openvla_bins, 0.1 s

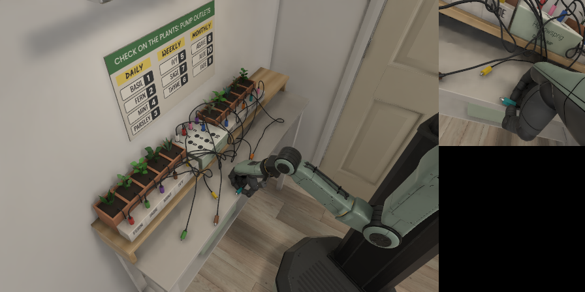R 79 169 1072, -15 78 60, -70 -52 49, 3, tips 23 39 129, 24 69 131, 8 52 89, -13 48 80. Base. Camera 884, 0 -70 -72

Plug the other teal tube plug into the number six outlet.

128 128 128 128 128 128 0 129 133 125 129 124 125 128 128 127 128 128 127 128 128 128
